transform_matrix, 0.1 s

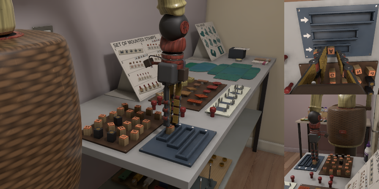R 525 -128 54, 0 0 -100, -100 -5 0, 27. Camera -181 -488 395, 79 52 -32, 55 -84 1
matrix: 0.045 -0.999 -0.002 0.525 -0.999 -0.045 0.002 -0.128 -0.002 0.002 -1.000 0.054; gripper: 0.027

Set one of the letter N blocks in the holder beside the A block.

matrix: 0.080 -0.997 -0.003 0.505 -0.997 -0.080 0.003 -0.099 -0.003 0.003 -1.000 0.066
